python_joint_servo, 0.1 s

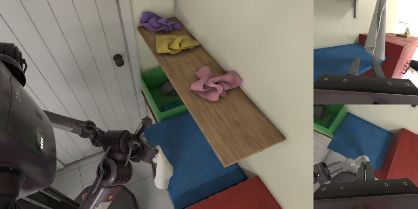R joints -6 12 -26 131 -29 -93 28, 412 -65 1125, 49 9 -87, 45 -88 17, 3. L joints -23 14 -17 77 -26 34 -11, 365 53 907, 74 -67 -9, -67 -74 0, 31. Torso joints 944. Base. Camera 335 -364 1800, 20 58 -79, 93 -38 -5
right.servo_j([-0.099, 0.201, -0.449, 2.293, -0.513, -1.626, 0.490])
right.gripper.move(0.003)
left.servo_j([-0.410, 0.247, -0.295, 1.344, -0.446, 0.589, -0.186])
left.gripper.move(0.031)
torso.move(0.944)
base.move(0.000, 0.000, 0.000)

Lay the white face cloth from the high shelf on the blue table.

right.servo_j([-0.100, 0.201, -0.448, 2.294, -0.514, -1.626, 0.489])
right.gripper.move(0.000)
left.servo_j([-0.449, 0.152, -0.290, 1.341, -0.362, 0.589, -0.229])
